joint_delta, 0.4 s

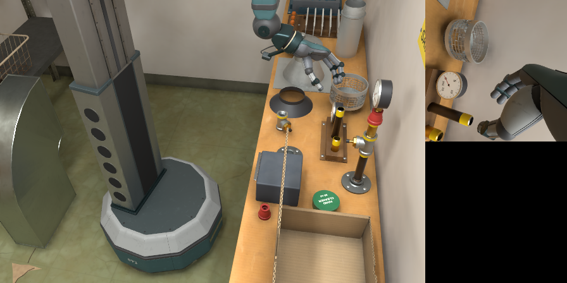R joints -6 78 97 -55 -63, 649 41 180, 60 -47 -64, 62 78 0, 44, tips 15 18 125, 21 77 125, 4 76 126. Torso joints 980. Base. Camera 757 -920 862, -32 64 -70, 91 40 -5

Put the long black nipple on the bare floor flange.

R503509488503499500t500500500m500500500
